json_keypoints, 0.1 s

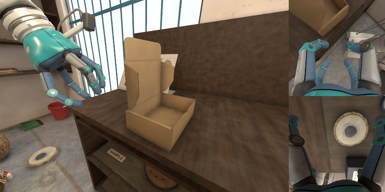R 316 -604 150, 10 -1 -99, -99 -8 -10, 126, tips 0 -90 112, 90 0 112, 0 90 112, -90 0 112. L 402 98 171, 6 -50 -86, -63 -69 36, 53, tips 0 33 123, 33 0 123, 0 -33 123, -33 0 123. Base. Head -5 21. Camera 170 -7 245, 93 -7 -35, -8 -100 0
{"right": {"points": [303.3, -602.9, 269.1, 388.0, -598.4, 157.2, 243.1, -609.5, 142.4], "thumb": [0.0, -90.4, 111.7], "index": [90.2, 0.0, 111.8], "middle": [0.0, 90.0, 111.7], "ring": [-90.2, 0.0, 111.7]}, "left": {"points": [394.9, 158.4, 274.2, 378.4, 72.9, 183.9, 424.6, 123.0, 157.6], "thumb": [0.0, 33.4, 122.7], "index": [33.0, 0.0, 122.7], "middle": [0.0, -33.0, 122.7], "ring": [-33.1, 0.0, 123.0]}, "base": [0.0, 0.0, 0.000], "head": [-0.080, 0.358]}

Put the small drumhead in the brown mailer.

{"right": {"points": [302.5, -635.1, 253.7, 377.7, -645.2, 135.4, 232.9, -625.7, 132.0], "thumb": [0.0, -89.5, 111.7], "index": [90.4, 0.0, 111.8], "middle": [0.0, 90.5, 111.0], "ring": [-89.5, 0.0, 112.5]}, "left": {"points": [394.9, 158.3, 274.3, 378.4, 72.8, 184.0, 424.6, 123.0, 157.7], "thumb": [0.0, 33.5, 122.7], "index": [33.7, 0.0, 122.6], "middle": [0.0, -33.7, 122.6], "ring": [-33.2, 0.0, 123.0]}, "base": [0.0, 0.0, -0.001]}
